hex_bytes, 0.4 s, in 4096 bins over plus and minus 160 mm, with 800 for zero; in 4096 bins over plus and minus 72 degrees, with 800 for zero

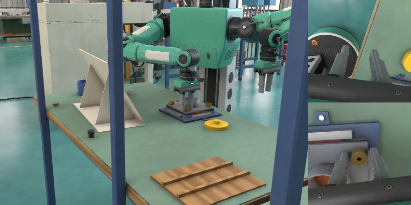R 138 430 1410, -1 100 -1, -78 -1 -62, 35. L 453 344 1386, -1 100 2, -79 0 -61, 35. Base. Camera 1262, 0 28 96, 100 -1 0

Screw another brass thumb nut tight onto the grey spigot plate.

8017FD8017FE80326BAE4800800800800800800AE2800800800
